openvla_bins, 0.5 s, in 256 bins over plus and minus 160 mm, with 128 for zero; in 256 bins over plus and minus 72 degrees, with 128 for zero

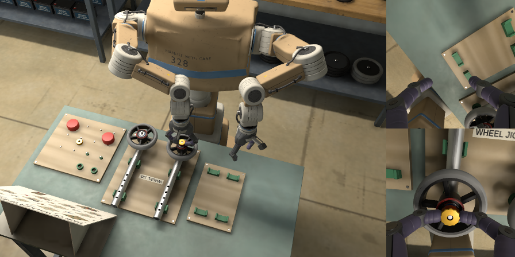R -45 61 1507, 0 59 81, -97 -20 15, 21, tips 0 -20 130, 0 18 130. L 179 87 1393, -1 59 81, -73 54 -41, 57, tips 0 37 146, 0 -36 147. Base. Camera 1344, 1 -59 -81

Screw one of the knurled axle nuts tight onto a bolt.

129 128 128 127 191 214 13 128 128 128 128 128 128 128 128 128 128 128 128 116 128 128 128 128 128 128 128 128 128
